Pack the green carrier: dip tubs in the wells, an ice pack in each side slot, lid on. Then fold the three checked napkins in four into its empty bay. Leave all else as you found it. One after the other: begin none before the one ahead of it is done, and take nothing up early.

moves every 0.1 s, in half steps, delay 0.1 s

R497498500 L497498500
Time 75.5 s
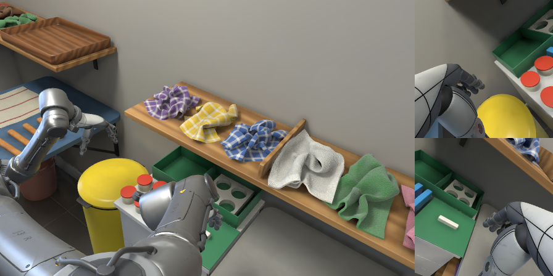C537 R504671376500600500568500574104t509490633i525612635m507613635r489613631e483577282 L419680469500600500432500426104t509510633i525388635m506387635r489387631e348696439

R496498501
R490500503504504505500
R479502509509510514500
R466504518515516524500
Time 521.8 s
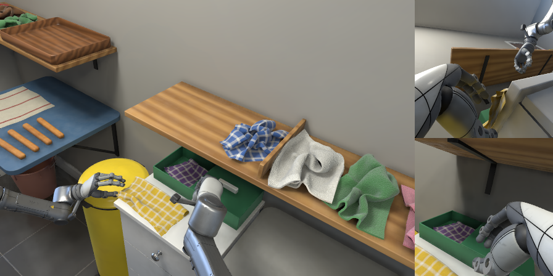C537 R506686424473585545542469585025t515530634i526571635m507571635r489544571e519631294 L436725463598518512481597512053t513484634i525415635m507414635r489456571e330688421

L523494497504500505500
L524496498502500506500
L523496497502500506500
L516496497504500505500
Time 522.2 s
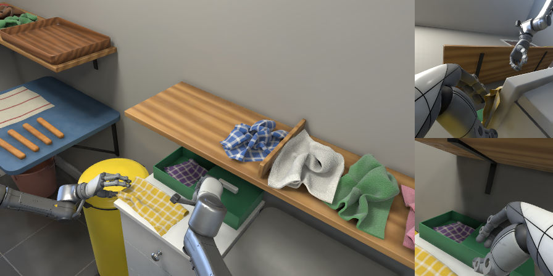C537 R506686424473585545542469585025t515530634i526571635m507571635r489544571e519631294 L442725463597522513476596514053t513484634i525415635m507414635r489456571e332688421

L509496498
hold
L502498499
hold
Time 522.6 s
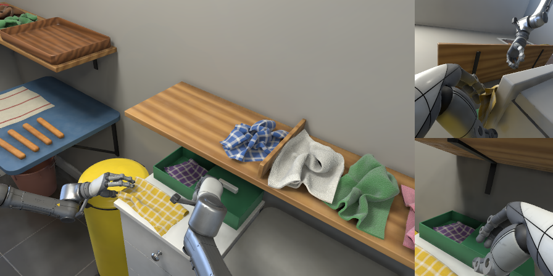C537 R506686424473585545542469585025t515530634i526571635m507571635r489544571e519631294 L443725463597523513476596515053t513484634i525415635m507414635r489456571e332688421

hold
L497496500t500498500i500501500m500501500
Lt501495500i500505500m500505500
L496496501
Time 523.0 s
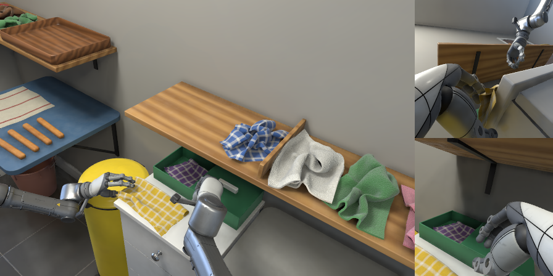C537 R506686424473585545542469585025t515530634i526571635m507571635r489544571e519631294 L443724463597523513476596515049t513482634i525416635m507416635r489456571e332688421

L496496501t501496500i500504500m500505500
Lt501497500i500504500m500504500
L497496500t500497500i500504500m500504500
L496496501t500497500i500504500m500504500
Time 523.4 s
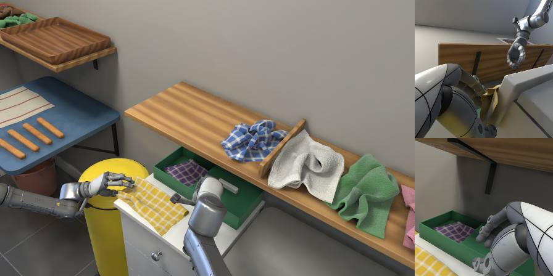C537 R506686424473585545542469585025t515530634i526571635m507571635r489544571e519631294 L443724463597523513476596515039t514477634i525422635m507422635r489456571e331688422

L496496501t500497500i500504500m500504500
L497496500t500497500i500504500m500504500
L497494500t501497500i500504500m500504500
Lt501497500i500504500m500504500
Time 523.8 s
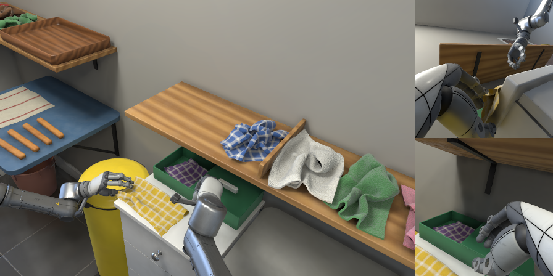C537 R506686424473585545542469585025t515530634i526571635m507571635r489544571e519631294 L442723463597523513476596515030t515474634i525427635m507427635r489456571e331688422

L497496500t501497500i500504500m500504500
L497496500t500497500i500504500m500504500
L496496501t501497500i500504500m500504500
Lt501497500i500504500m500504500
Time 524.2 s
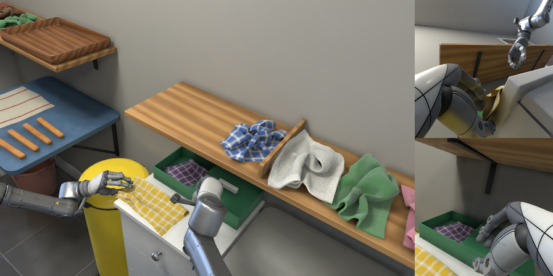C537 R506686424473585545542469585025t515530634i526571635m507571635r489544571e519631294 L442723464597523513476596515022t515470634i525432635m507432635r489456571e330687422

L497496500t501496500i500504500m500504500
L497494500i500504500m500504500
Lt501497500i500505500m500504500
L497496500t500497500i500505500m500505500
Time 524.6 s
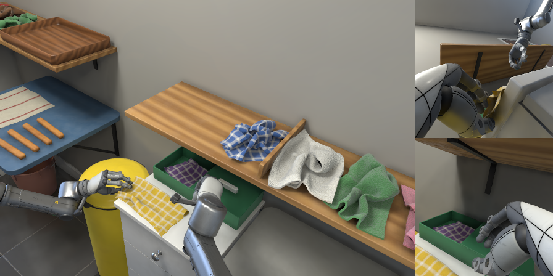C537 R506686424473585545542469585025t515530634i526571635m507571635r489544571e519631294 L442723464597523513476596515011t516466634i525439635m507438635r489456571e330687422

Lt501497500i500505500m500505500
Lt501497500i500505500m500505500
Lt501496501i500505500m500505500
Li500505500m500505500
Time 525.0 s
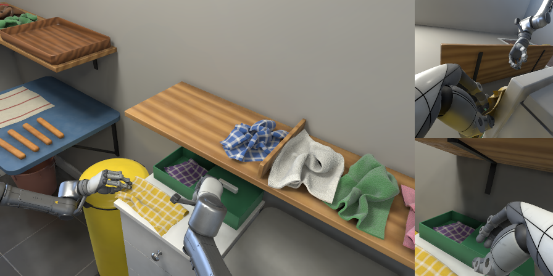C537 R506686424473585545542469585025t515530634i526571635m507571635r489544571e519631294 L441722464597523513476596515001t516462635i526444636m507445635r489456571e330687422

Lt501496500i500505499m500505500
Lt501494500m500504500
Lt501493500
Lt501493498m500503498
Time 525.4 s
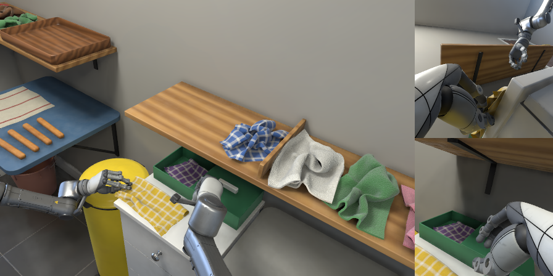C537 R506686424473585545542469585025t515530634i526571635m507571635r489544571e519631294 L441722464597522513476596515000t516461636i527445636m507446637r489456571e330687422

Lt502484495i497509497m499509496r500500498
Lt503476491i496513495m498513493r500500497
Lt503474490i495514494m498513493r500500497
Lt503474490r500500497
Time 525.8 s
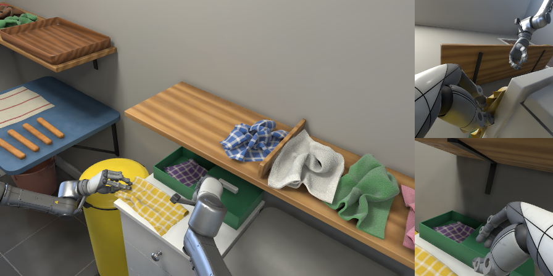C537 R506686424473585545542469585025t515530634i526571635m507571635r489544571e519631294 L442722464597522513476596515000t517459635i527446636m504449635r489456568e330687422

Lt503475490r500500497
Lt503476490r500500497
Lt503476490r500499497
L499498498t503476490r500499497
L499496498t503475490r500499497
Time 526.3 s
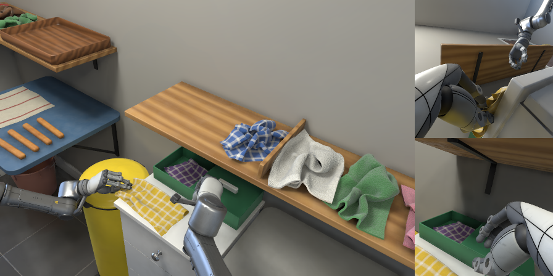C537 R506686424473585545542469585025t515530634i526571635m507571635r489544571e519631294 L441722464597522513476596515000t517459635i525445636m508448636r489455563e330687422

L499490498t503475490
L499482498t503475490r500499498
L497474500t503475490e486490511
L497468500t503475490r500499499
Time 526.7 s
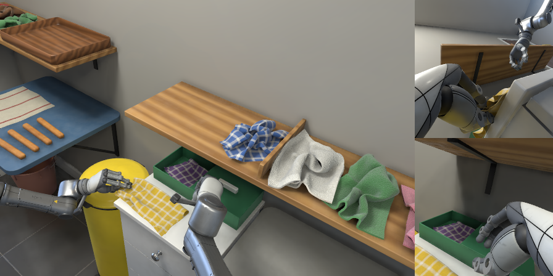C537 R506686424473585545542469585025t515530634i526571635m507571635r489544571e519631294 L442720464597523513476596515000t517459635i525445636m508448636r489454561e327686423

L499462498t503475490
L499454498t503475490
L497450500t503475490
L496448501501502502500t503475490
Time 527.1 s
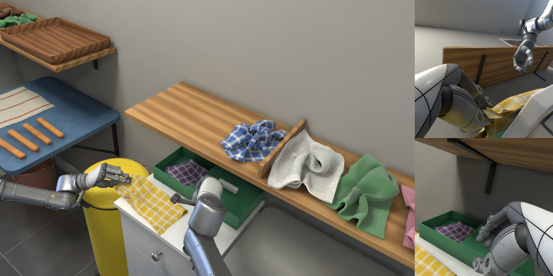C537 R506686424473585545542469585025t515530634i526571635m507571635r489544571e519631294 L441710464596523513475596515000t517459635i525445636m508448636r489454560e321684425

L496450498t503475490
L497450500t503475490
L497452500500502500500t503475490
L496454501t503475490
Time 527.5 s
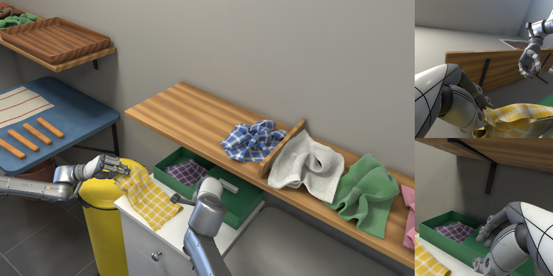C537 R506686424473585545542469585025t515530634i526571635m507571635r489544571e519631294 L441701464596524512474595516000t517459635i525445636m508448636r489454560e315682427

L496460501t503475490
L497472500t503475490
L497484500t503475490
L499492498t503475490
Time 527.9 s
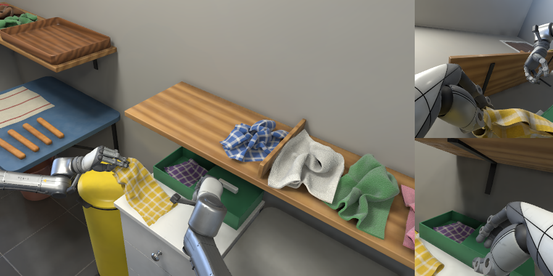C537 R506686424473585545542469585025t515530634i526571635m507571635r489544571e519631294 L441695465596524512474595516000t517459635i525445636m508448636r489454560e313680427

Lt503475490
Lt503475490
Lt503475490
Lt503475490
Lt503475490
L497494500t503475490
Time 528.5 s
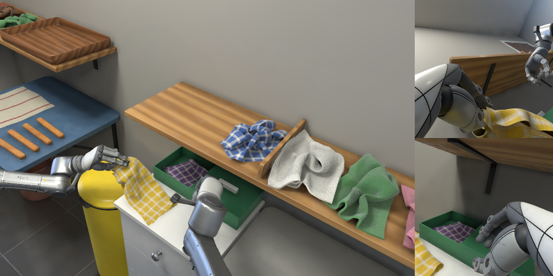C537 R506686424473585545542469585025t515530634i526571635m507571635r489544571e519631294 L441694465596524512474595516000t517459635i525445636m508448636r489454560e313680427

L497488500t503475490
L496480501500502497500t503475490
L494472502499502496500t503475490
L494462505496502495500t503475490
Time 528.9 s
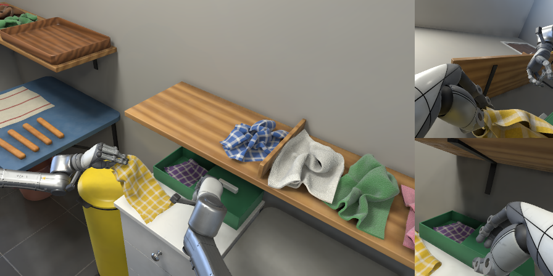C537 R506686424473585545542469585025t515530634i526571635m507571635r489544571e519631294 L440691465597523511476596516000t517459635i525445636m508448636r489454560e312679428

L491454505496500495500t503475490
L489448506496500493500t503475490
L489444509495502491500t503475490
L492444512495502491500t503475490
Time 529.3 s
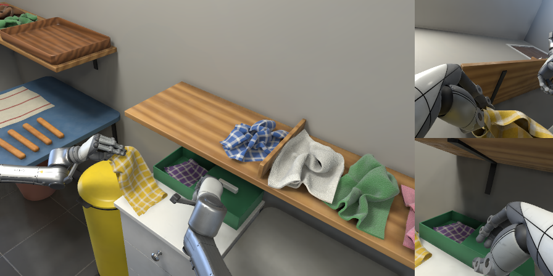C537 R506686424473585545542469585025t515530634i526571635m507571635r489544571e519631294 L438680467598519509480597513000t517459635i525445636m508448636r489454560e309677429

L491444515496502493500t503475490
L493444516496502493500t503475490
L494444518495502491500t503475490
L496448524495500491500t503475490
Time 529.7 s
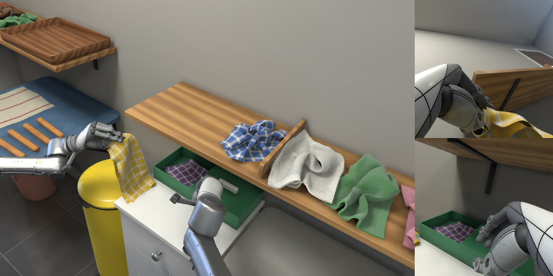C537 R506686424473585545542469585025t515530634i526571635m507571635r489544571e519631294 L437669470599513507486599510000t517459635i525445636m508448636r489454560e308674432

L500452528494500492500t503475490e511484522
L507454533494502492500t503475490
L515462537496502493500t503475490
L523472541498500494500t503475490
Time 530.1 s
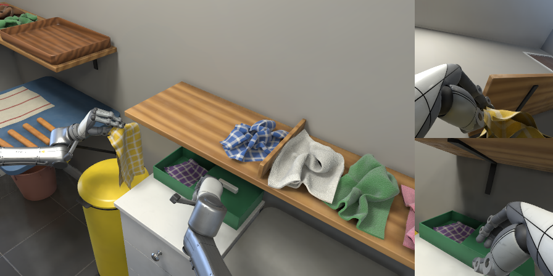C537 R506686424473585545542469585025t515530634i526571635m507571635r489544571e519631294 L438659478600508505491599506000t517459635i525445636m508448636r489454560e312671437

L531482542497500497500t503475490
L534488542497500497500t503475490
L536490541t503475490
L534492542499500498500t503475490
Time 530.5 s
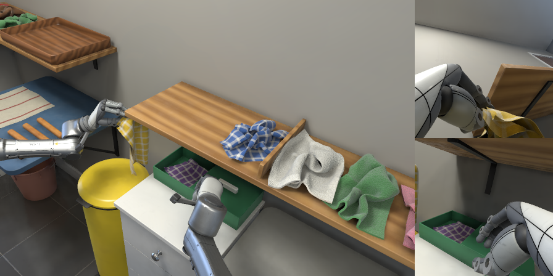C537 R506686424473585545542469585025t515530634i526571635m507571635r489544571e519631294 L446657487600506505494600505000t517459635i525445636m508448636r489454560e322668443

L536492541499500498500t503475490
L537492542497500497500t503475490
L537492542t503475490
L533492540499500498500t503475490
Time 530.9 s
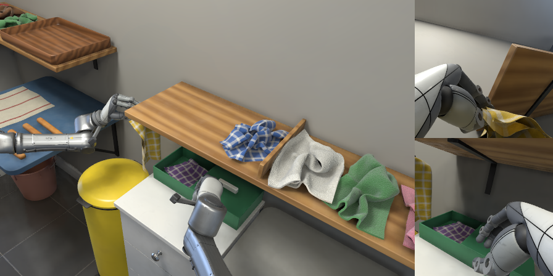C537 R506686424473585545542469585025t515530634i526571635m507571635r489544571e519631294 L455655497600504504496600503000t517459635i525445636m508448636r489454560e334665447

L529492536499500498500t503475490
L525492531499500498500t503475490
L523494525t503475490
L518494522499500498500t503475490
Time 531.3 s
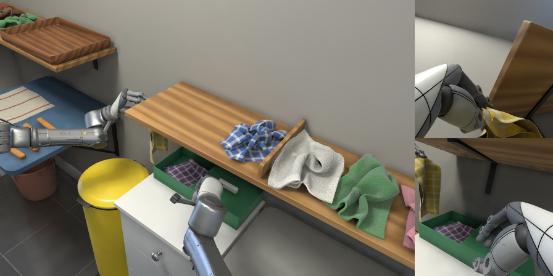C537 R506686424473585545542469585025t515530634i526571635m507571635r489544571e519631294 L460654504600503503497600503000t517459635i525445636m508448636r489454560e345661450

L514496514t503475490
L508496509t503475490
L504496505t503475490
Lt503475490
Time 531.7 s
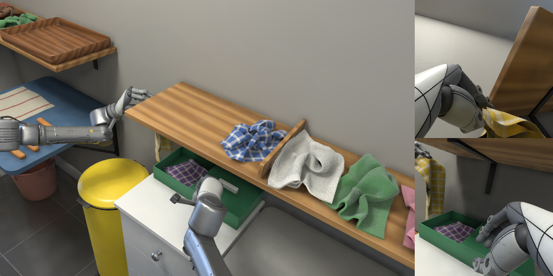C537 R506686424473585545542469585025t515530634i526571635m507571635r489544571e519631294 L462654506600502503498600502000t517459635i525445636m508448636r489454560e351660450

Lt503475490
Lt503475490
Lt503475490
Lt503475490
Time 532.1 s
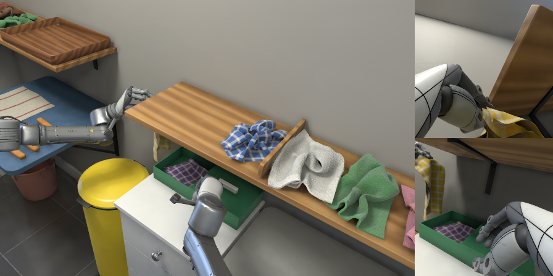C537 R506686424473585545542469585025t515530634i526571635m507571635r489544571e519631294 L462654506600502503498600502000t517459635i525445636m508448636r489454560e351660450

Lt503475490
L497496497t503475490
Lt503475490
Lt503475490
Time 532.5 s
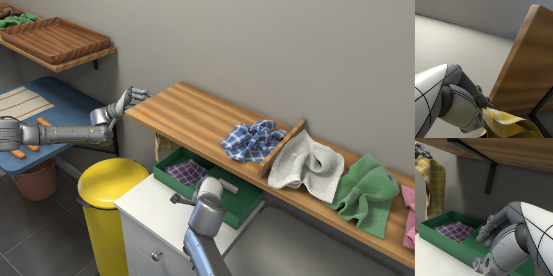C537 R506686424473585545542469585025t515530634i526571635m507571635r489544571e519631294 L462654506600502503498600502000t517459635i525445636m508448636r489454560e350660450

Lt503475490
Lt503475490
Lt503475490
Lt503475490
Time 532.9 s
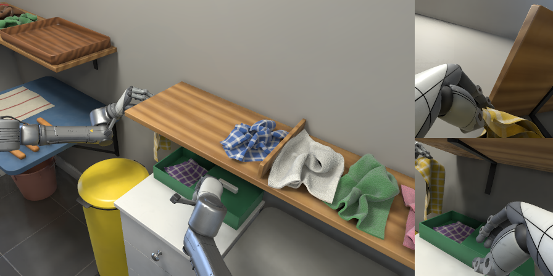C537 R506686424473585545542469585025t515530634i526571635m507571635r489544571e519631294 L462654506600502503498600502000t517459635i525445636m508448636r489454560e350660450

Lt503475490
Lt503475490
Lt503475490
Lt503475490
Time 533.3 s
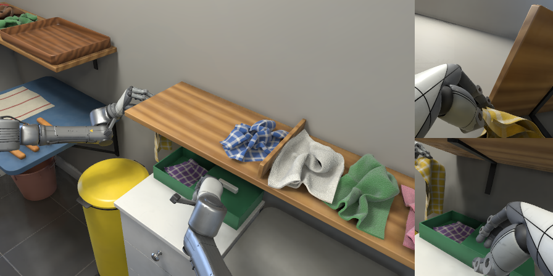C537 R506686424473585545542469585025t515530634i526571635m507571635r489544571e519631294 L462654506600502503498600502000t517459635i525445636m508448636r489454560e350660450

Lt503475490
Lt503475490
Lt503475490
Lt503475490
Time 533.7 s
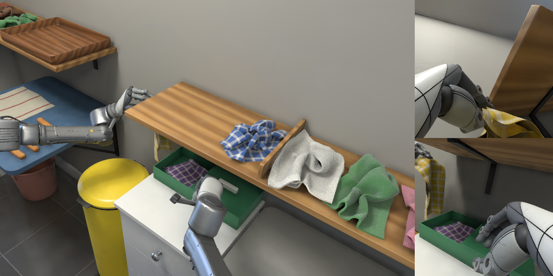C537 R506686424473585545542469585025t515530634i526571635m507571635r489544571e519631294 L462654506600502503498600502000t517459635i525445636m508448636r489454560e350660450

Lt503475490
Lt503475490
L499498496t503475490
L501500494499500498500t503475490
L504504492t503475490
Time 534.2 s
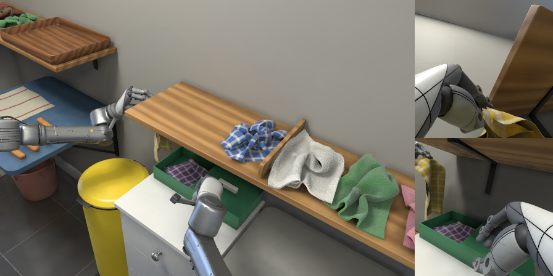C537 R506686424473585545542469585025t515530634i526571635m507571635r489544571e519631294 L463654506600502503498600502000t517459635i525445636m508448636r489454560e351660450

L508508491497500497500t503475490
L513510487496500495500t503475490
L516514485495500494500t503475490
L519516482495500491500t503475490
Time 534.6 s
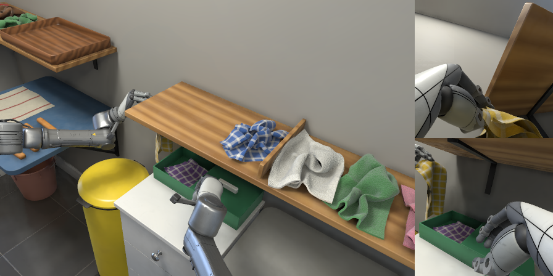C537 R506686424473585545542469585025t515530634i526571635m507571635r489544571e519631294 L465657504600499503501600499000t517459635i525445636m508448636r489454560e354662448

L520516481495500491500t503475490
L522512479495500494500t503475490
L525510480496500495500t503475490
L525506480t503475490
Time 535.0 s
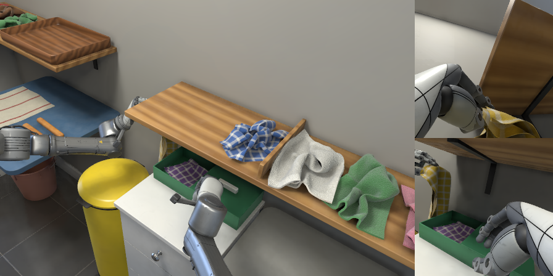C537 R506686424473585545542469585025t515530634i526571635m507571635r489544571e519631294 L470660500600494503506600496000t517459635i525445636m508448636r489454560e362664444

L525502477499498498500t503475490
L525502477499498498500t503475490
L524502478497500497500t503475490
L525500477t503475490
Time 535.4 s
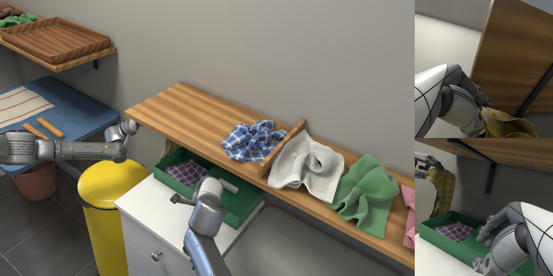C537 R506686424473585545542469585025t515530634i526571635m507571635r489544571e519631294 L476661496600492504508600495000t517459635i525445636m508448636r489454560e366665441

L525500477t503475490
L525500477501498502500t503475490
L524500478504498505500t503475490
L524500478506498508500t503475490
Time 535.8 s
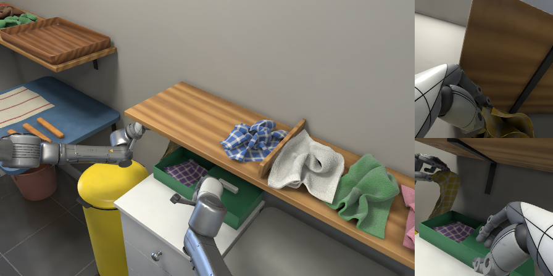C537 R506686424473585545542469585025t515530634i526571635m507571635r489544571e519631294 L482662492600494505507600496000t517459635i525445636m508448636r489454560e369666439

L524500478505500509500t503475490
L522502479505500509500t503475490
L520502481506498508500t503475490
L516500485505498506500t503475490
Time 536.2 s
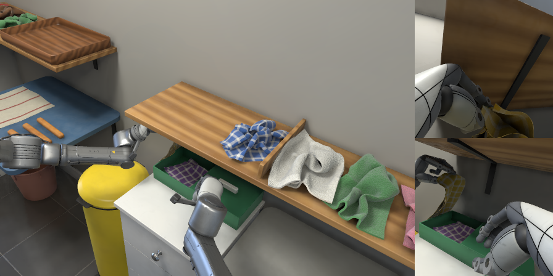C537 R506686424473585545542469585025t515530634i526571635m507571635r489544571e519631294 L488663488600499505501600500000t517459635i525445636m508448636r489454560e370666439

L513500487504500505500t503475490
L508498491503500503500t503475490
L505498493t503475490
L499496496501500502500t503475490
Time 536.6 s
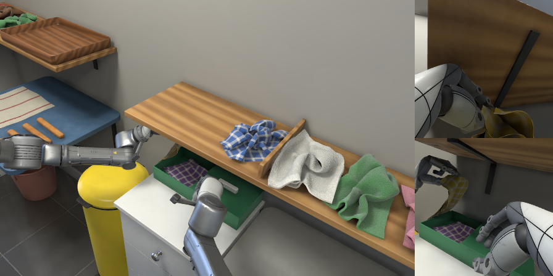C537 R506686424473585545542469585025t515530634i526571635m507571635r489544571e519631294 L490663486600502506498600502000t517459635i525445636m508448636r489454560e371666438

L497496497t503475490
Lt503475490
Lt503475490
Lt503475490
Lt503475490
Lt503475490
Lt503475490
L497498497t503475490e504492505
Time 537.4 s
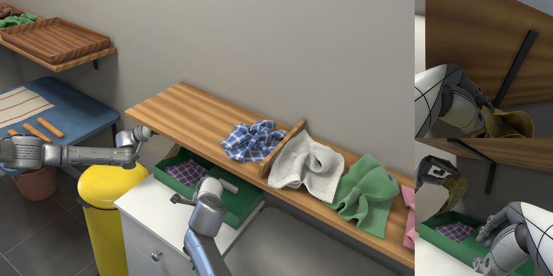C537 R506686424473585545542469585025t515530634i526571635m507571635r489544571e519631294 L490663486600503506497600502000t517459635i525445636m508448636r489454560e371666439

L501500494501500502500t503475490e504492505
L504504492504500507500t503475490e505496503
L507506489505500509500t503475490e507494502
L510508487508502509500t503475490e510490502
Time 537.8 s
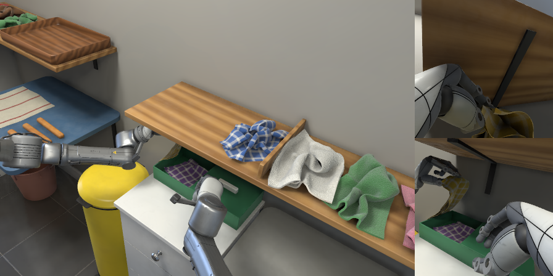C537 R506686424473585545542469585025t515530634i526571635m507571635r489544571e519631294 L491664485600506506494600504000t517459635i525445636m508448636r489454560e370666440

L511508486509502511500t503475490
L513510484509502514500t503475490
L512510483509502514500t503475490
L512510483510502512500t503475490
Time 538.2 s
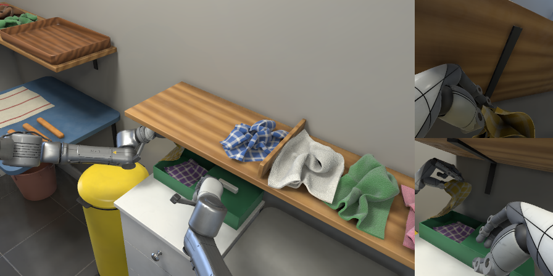C537 R506686424473585545542469585025t515530634i526571635m507571635r489544571e519631294 L494667482599514505486598510000t517459635i525445636m508448636r489454560e370665441

L512510483510502512500t503475490
L513508484507502512500t503475490
L511508486507502512500t503475490
L508506488508502509500t503475490
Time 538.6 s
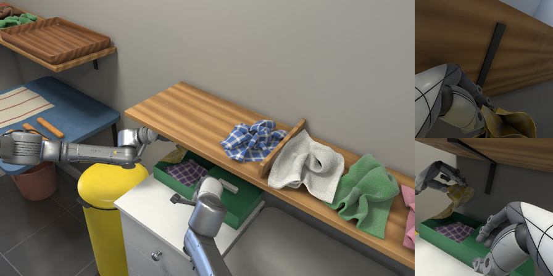C537 R506686424473585545542469585025t515530634i526571635m507571635r489544571e519631294 L498670479597522505478596517000t517459635i525445636m508448636r489454560e370663442

L505504491505500506500t503475490
L502500493504500505500t503475490
L501500494t503475490
Lt503475490
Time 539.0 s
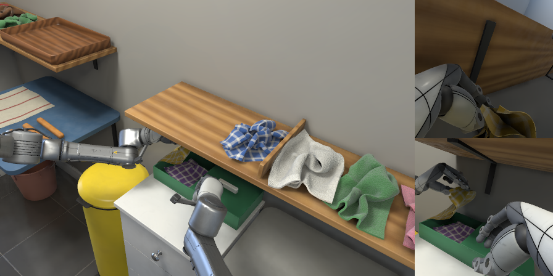C537 R506686424473585545542469585025t515530634i526571635m507571635r489544571e519631294 L499672477596526506473594520000t517459635i525445636m508448636r489454560e370663442

Lt503475490
Lt503475490
Lt503475490
Lt503475490
L500498497t503475490
L502498496501500502500t503475490
L504498492503502503500t503475490
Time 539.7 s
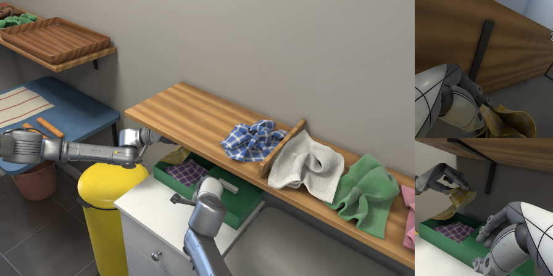C537 R506686424473585545542469585025t515530634i526571635m507571635r489544571e519631294 L500672477596526505473594521000t517459635i525445636m508448636r489454560e370663442

L507500489504502505500t503475490
L510502490502502506500t503475490
L510502490502502506500t503475490
L507500489t503475490
